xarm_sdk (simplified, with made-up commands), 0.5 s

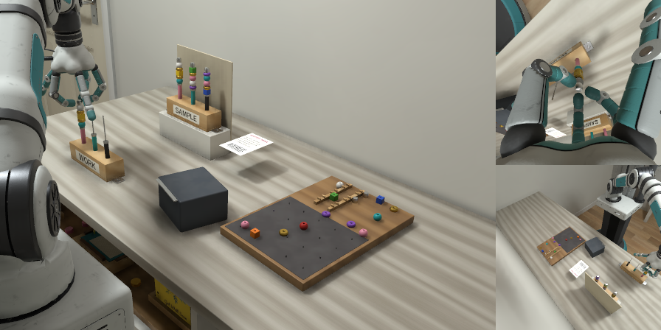R 465 575 152, 4 0 -100, 100 6 4, 22, tips 0 -19 132, 110 -36 131, 11 15 133, -11 15 132, -108 -36 133. Base. Camera -111 -565 622, 64 62 -46, 71 -70 3
arm.set_servo_cartesian([465.2, 575.0, 151.6, 177.5, 0.0, 93.3])
arm.set_gripper_position(116)
arm.move_thumb(0.0, -18.8, 132.2)
arm.move_index(110.2, -35.9, 131.2)
arm.move_middle(11.3, 15.0, 132.6)
arm.move_ring(-10.8, 15.3, 132.3)
arm.move_little(-108.4, -35.5, 133.2)
base.move(0.0, 0.0, 0.0)

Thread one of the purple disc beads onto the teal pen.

arm.set_servo_cartesian([466.7, 568.7, 170.0, 177.5, 0.0, 93.3])
arm.set_gripper_position(118)
arm.move_thumb(0.0, -18.7, 132.4)
arm.move_index(112.6, -37.0, 128.7)
arm.move_middle(11.4, 15.2, 132.6)
arm.move_ring(-11.0, 15.3, 132.5)
arm.move_little(-112.6, -36.6, 129.4)
